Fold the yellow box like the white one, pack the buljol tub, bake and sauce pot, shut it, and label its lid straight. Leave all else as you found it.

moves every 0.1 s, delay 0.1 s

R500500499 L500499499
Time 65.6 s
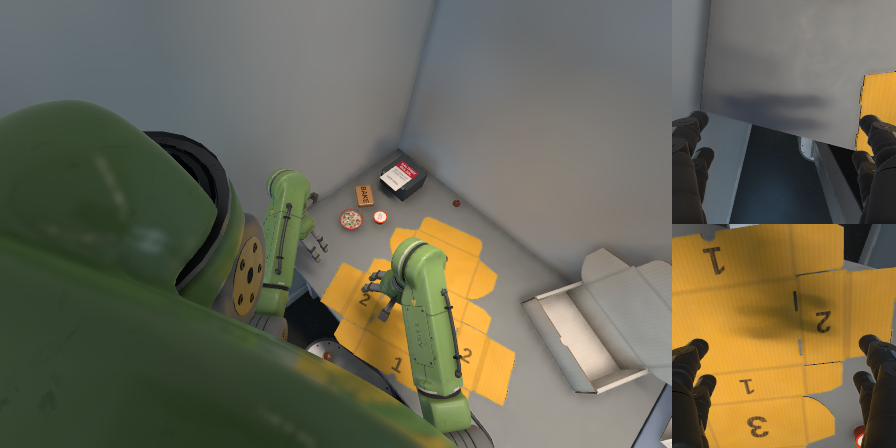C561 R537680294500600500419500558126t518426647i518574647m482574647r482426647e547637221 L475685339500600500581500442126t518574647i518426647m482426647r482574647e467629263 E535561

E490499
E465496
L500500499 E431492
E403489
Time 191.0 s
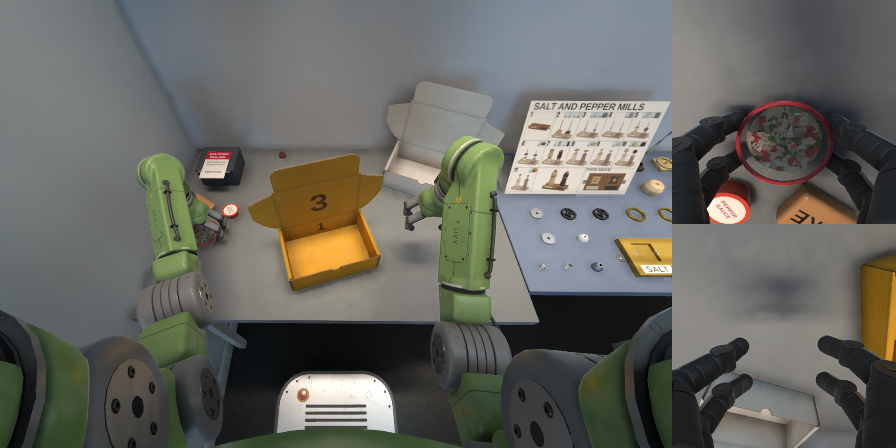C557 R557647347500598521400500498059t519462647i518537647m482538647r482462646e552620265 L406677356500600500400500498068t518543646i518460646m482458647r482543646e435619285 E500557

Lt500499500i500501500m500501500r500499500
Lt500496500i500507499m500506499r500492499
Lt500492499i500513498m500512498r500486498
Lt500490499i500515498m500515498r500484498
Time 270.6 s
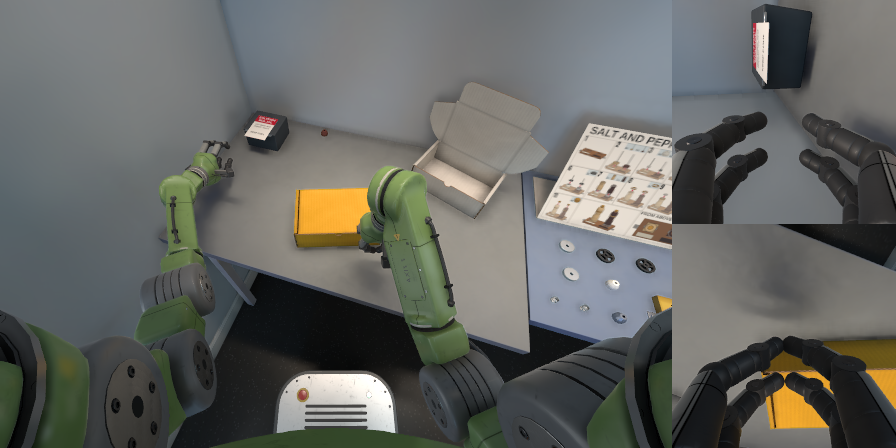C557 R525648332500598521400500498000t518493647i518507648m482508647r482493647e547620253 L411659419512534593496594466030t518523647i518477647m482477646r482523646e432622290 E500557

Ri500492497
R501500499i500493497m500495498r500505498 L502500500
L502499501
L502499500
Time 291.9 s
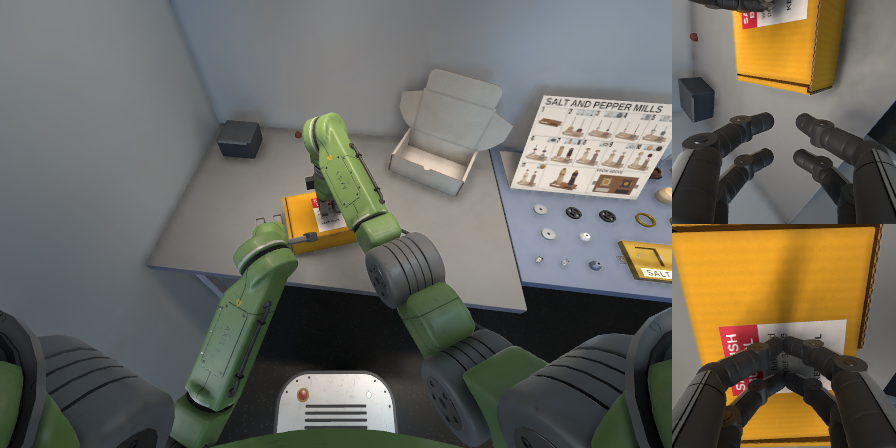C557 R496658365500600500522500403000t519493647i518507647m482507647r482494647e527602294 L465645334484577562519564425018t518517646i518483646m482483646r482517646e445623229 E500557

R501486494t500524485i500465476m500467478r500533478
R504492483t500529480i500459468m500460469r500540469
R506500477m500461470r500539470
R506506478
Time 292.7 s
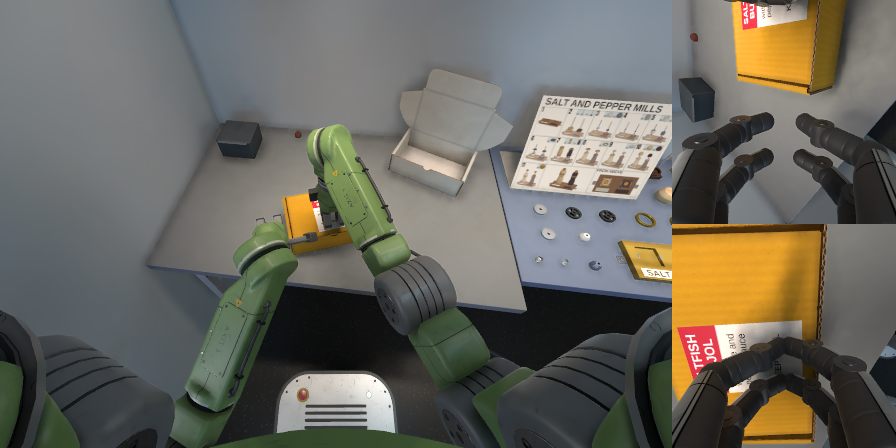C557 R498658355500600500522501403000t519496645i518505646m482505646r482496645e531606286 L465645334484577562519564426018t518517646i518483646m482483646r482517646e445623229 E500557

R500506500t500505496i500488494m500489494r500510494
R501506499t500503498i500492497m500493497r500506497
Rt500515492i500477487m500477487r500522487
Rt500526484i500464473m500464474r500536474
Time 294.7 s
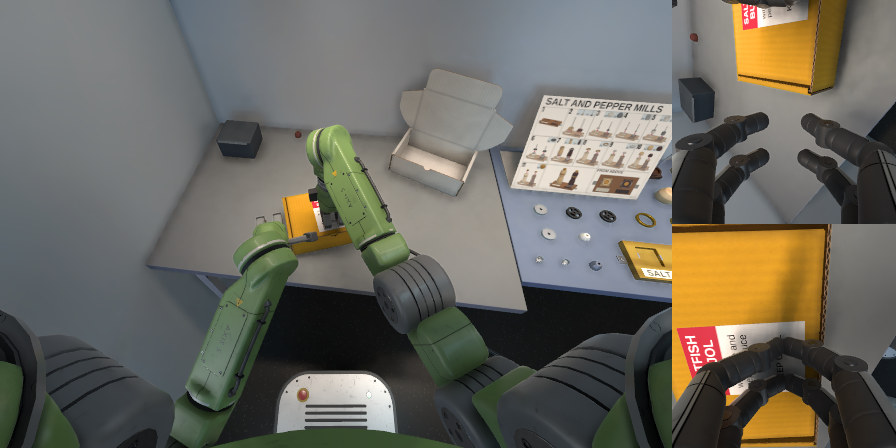C557 R498658355500600500522500403000t519494645i518504645m482506645r482495645e530606286 L465644334484577562519564425032t518524647i518477646m482477646r482523646e445623229 E500557

R515479502i500533502m500532502r500468502
R529482503t500482500m500522501r500478501
R539486503
R543487504 L501500500
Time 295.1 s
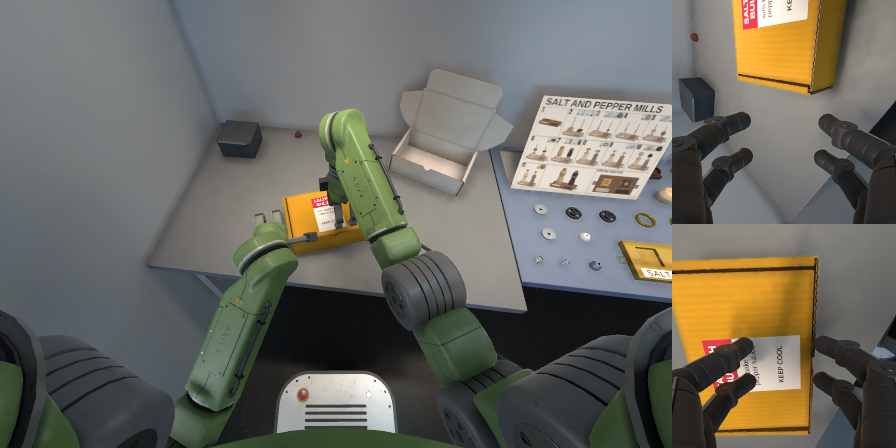C557 R507650357500600501522501403055t519464647i518536647m482536647r482464647e533602286 L465644334484577562519564426059t518538647i518463646m482463646r482537646e445623229 E500557

R544488504t500499500
R543489504i500501500
R543489503
R542489503
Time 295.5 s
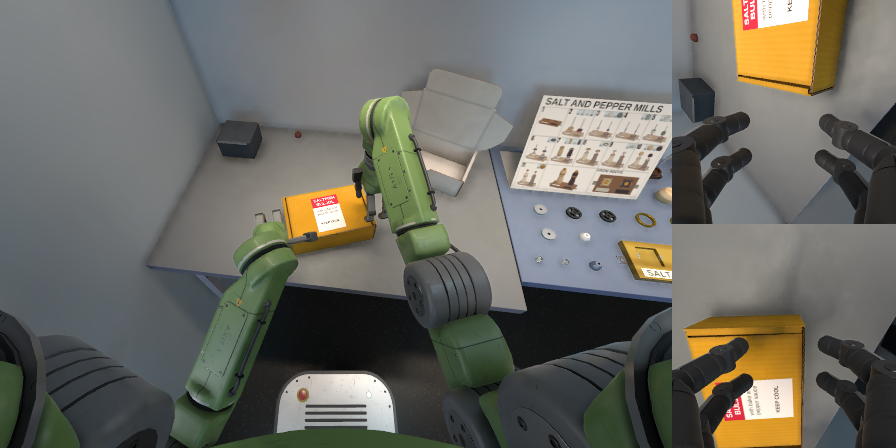C557 R525645359499600500522501403060t519462647i518538647m482538647r482462646e540599285 L465644334484577562519564426059t518538647i518462646m482462646r482538646e445623229 E500557

R538489503
R531491502
R517495501
R505498500
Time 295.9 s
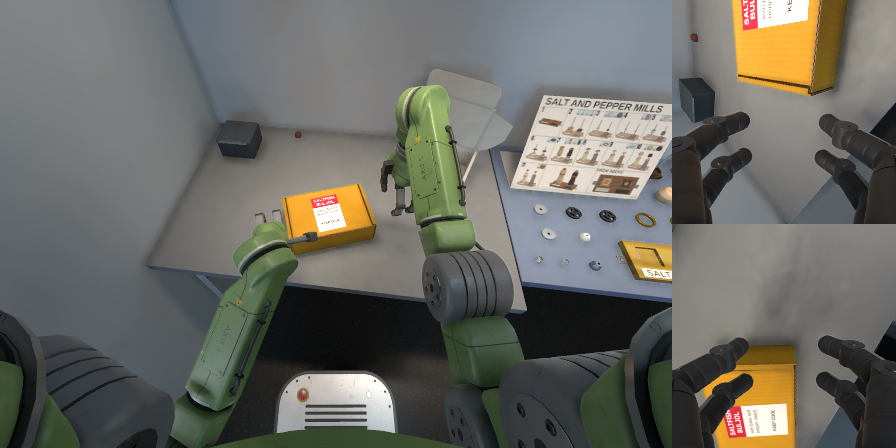C557 R540641360499600500522501403060t519462647i518538647m482538647r482462646e546596285 L465644334484577562519564426059t518538647i518462646m482462646r482538646e444623229 E500557

R500499499
hold
hold
hold
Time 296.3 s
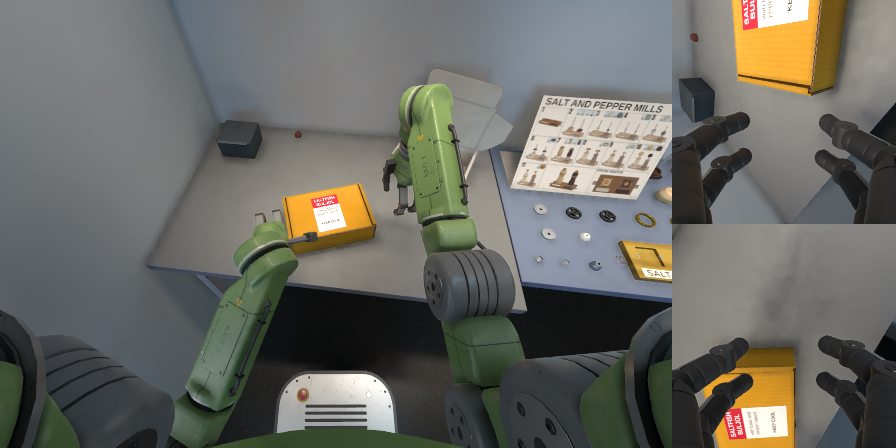C557 R541640360500600500522500403060t519462647i518538647m482538647r482462646e547596285 L465645334484577562519564426059t518538647i518462646m482462646r482538646e445623229 E500557

hold
L500499498
hold
hold
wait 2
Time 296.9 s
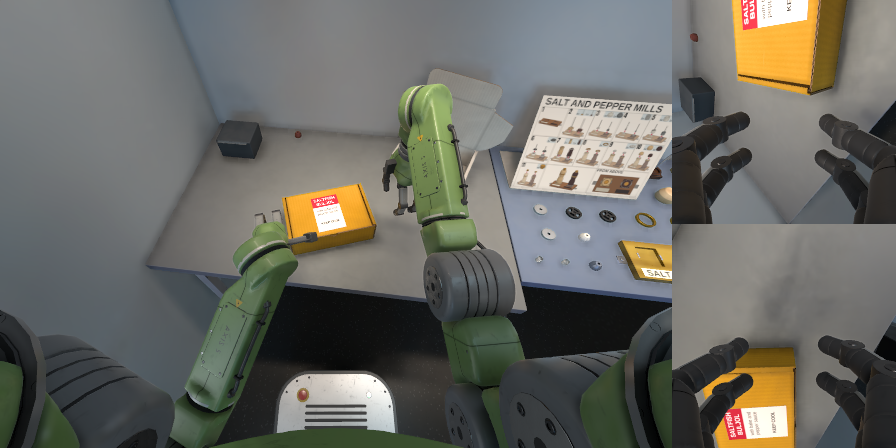C557 R540640360500600500522500403060t519462647i518538647m482538647r482462646e547596285 L465644334484577562519564426059t518538647i518462646m482462646r482538646e444623229 E500557

hold
hold
hold
hold
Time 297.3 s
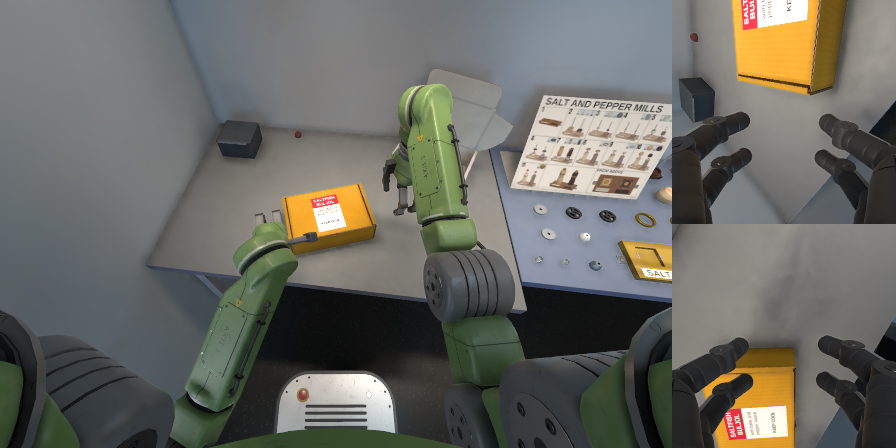C557 R540640360500600500522500403060t519462647i518538647m482538647r482462646e547596285 L465644334484577562519564426059t518538647i518462646m482462646r482538646e444623229 E500557

hold
hold
hold
hold
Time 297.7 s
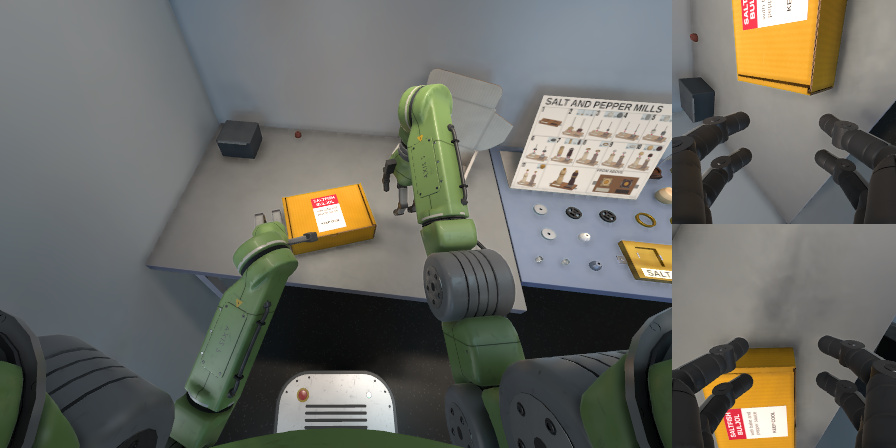C557 R540640360500600500522500403060t519462647i518538647m482538647r482462646e547596285 L465644334484577562519564426059t518538647i518462646m482462646r482538646e444623229 E500557

done
